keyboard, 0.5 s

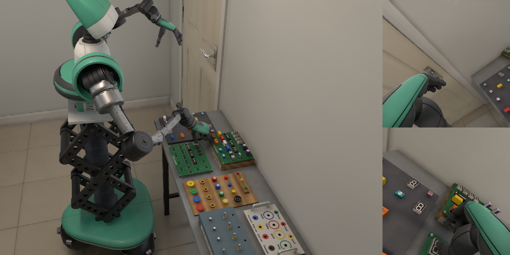R 74 1089 1394, 2 100 8, 96 -4 28, 18, tips 14 24 124, 15 70 125, 7 44 74, -10 40 66, -22 39 59. L -97 729 1718, 0 100 0, -96 0 -27, 96, tips 15 12 123, 21 -106 124, 4 -106 125, -13 -107 122, -28 -104 102. Base. Camera 1119, 1 59 81, 100 -2 0

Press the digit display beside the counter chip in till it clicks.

R> a23 r25 w16 z3 thumb 0 -1 0
